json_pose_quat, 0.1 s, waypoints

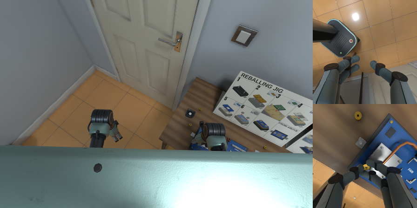R 281 -229 46, 0 1 -100, 18 -98 -1, 0, tips 0 -10 145, 12 11 146, -12 -4 141. L 306 232 82, -3 3 -100, 77 64 -1, 24, tips 0 21 145, 12 -20 147, -12 -20 146. Base. Camera 113 3 872, 44 1 -90, 3 -100 0
{"right": {"position": [0.281, -0.229, 0.046], "rotation": [0.003, -0.996, -0.089, -0.001], "gripper": 0.000, "thumb": [0.000, -0.010, 0.145], "index": [0.012, 0.011, 0.146], "middle": [-0.012, -0.004, 0.141]}, "left": {"position": [0.306, 0.232, 0.082], "rotation": [0.020, -0.422, -0.906, -0.004], "gripper": 0.024, "thumb": [0.000, 0.021, 0.145], "index": [0.012, -0.020, 0.147], "middle": [-0.012, -0.020, 0.146]}, "base": [0.000, 0.000, 0.000]}

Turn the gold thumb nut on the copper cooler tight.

{"right": {"position": [0.283, -0.229, 0.046], "rotation": [-0.001, -0.926, 0.378, 0.002], "thumb": [0.000, 0.005, 0.137], "index": [0.012, -0.001, 0.141]}, "left": {"rotation": [0.021, -0.422, -0.906, -0.005], "middle": [-0.012, -0.020, 0.147]}}
